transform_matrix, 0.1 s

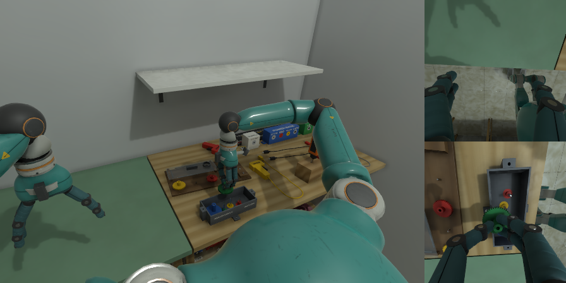R 456 -110 94, -2 3 -100, -100 0 2, 3, tips 0 -10 145, 12 10 146, -12 10 146. L 361 361 221, 0 0 -100, 0 -100 0, 126, tips 0 75 145, 12 -74 147, -12 -74 147. Base. Camera -94 239 617, 78 -41 -48, -46 -89 2
right matrix: 0.001 -1.000 -0.022 0.456 -0.999 -0.001 0.033 -0.110 -0.033 0.022 -0.999 0.094; gripper: 0.003; thumb: 0.000 -0.010 0.145; index: 0.012 0.010 0.146; middle: -0.012 0.010 0.146
left matrix: 1.000 0.002 0.000 0.361 0.002 -1.000 -0.001 0.361 0.000 0.001 -1.000 0.221; gripper: 0.126; thumb: 0.000 0.075 0.145; index: 0.012 -0.074 0.147; middle: -0.012 -0.074 0.147
base: 0.000 0.000 0.000

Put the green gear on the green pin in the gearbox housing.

right matrix: 0.001 -1.000 -0.031 0.431 -0.999 -0.002 0.039 -0.092 -0.039 0.031 -0.999 0.087; gripper: 0.000; thumb: 0.000 -0.003 0.142; index: 0.012 0.004 0.144; middle: -0.012 0.004 0.144
